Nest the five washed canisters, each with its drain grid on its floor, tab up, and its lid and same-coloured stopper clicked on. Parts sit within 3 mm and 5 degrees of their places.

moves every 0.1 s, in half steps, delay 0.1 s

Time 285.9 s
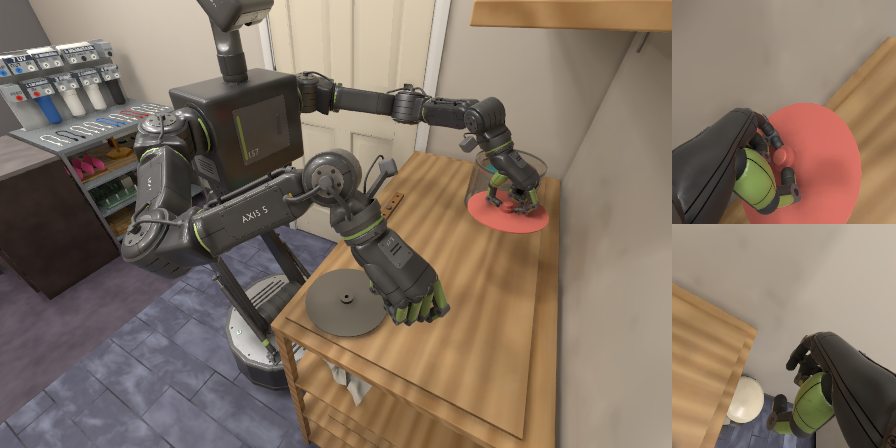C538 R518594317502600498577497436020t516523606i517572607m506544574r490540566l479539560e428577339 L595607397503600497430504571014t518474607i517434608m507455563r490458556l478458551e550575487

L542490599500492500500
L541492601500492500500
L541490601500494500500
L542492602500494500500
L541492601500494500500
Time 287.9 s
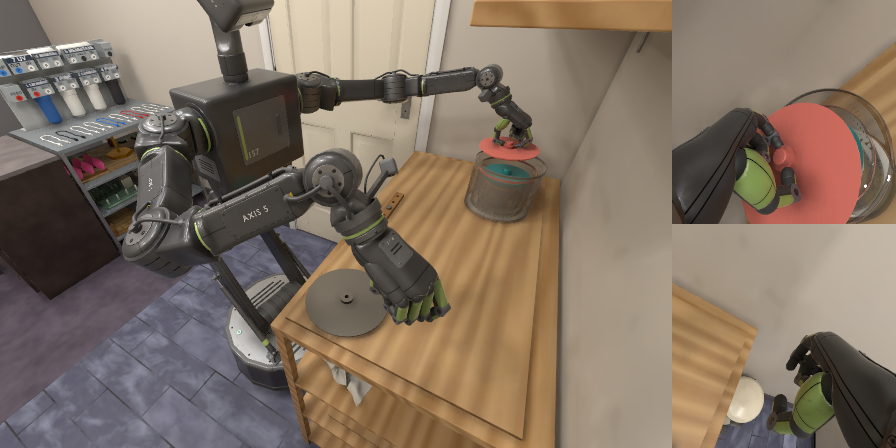C538 R518594317502600498577497436020t516523606i517572607m506544574r490540566l479539560e428577339 L630607475503600498419504559014t518474607i517434608m507455563r490457556l478458551e545573527

hold
L494496497
hold
hold
hold
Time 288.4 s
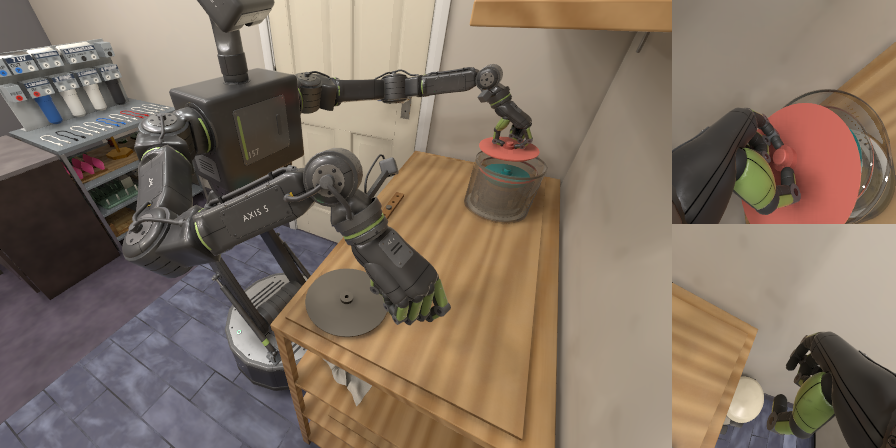C538 R518594317502600498577497436020t516523606i517572607m506544574r490540566l479539560e428577339 L630607474503600498419504559014t517474607i517434608m507455563r490457556l478458551e545573527

L499502479
L502510462
L502526462
L499538476500500500500
L497540489
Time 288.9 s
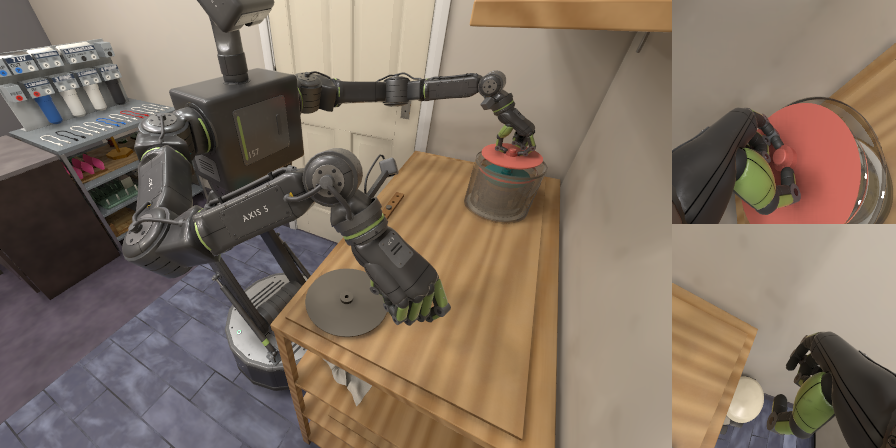C538 R518594317502600498577497436020t516523606i517572607m506544574r490540566l479539560e428577339 L631612468503600498419504559014t517474607i517434608m507455563r490457556l478458551e546575524

L497534497
L497524500
L496516501
L497506500
hold
